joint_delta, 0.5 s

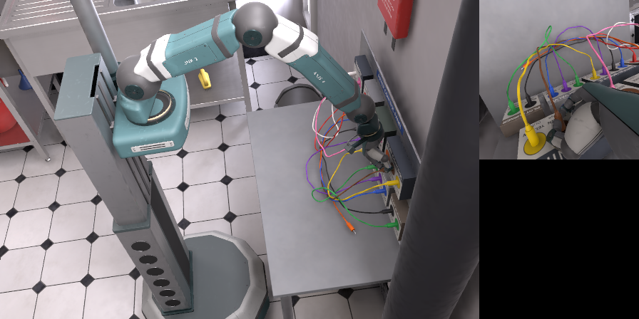R joints 12 59 84 15 -128, 682 -166 249, 52 -60 -61, -10 67 -74, 0, tips 20 37 105, 19 58 108, 7 45 63. Torso joints 900. Camera 326 -975 1359, -4 64 -76, 99 -9 -13

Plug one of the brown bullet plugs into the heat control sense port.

R501496507497499509t500494500i500505500m500499503
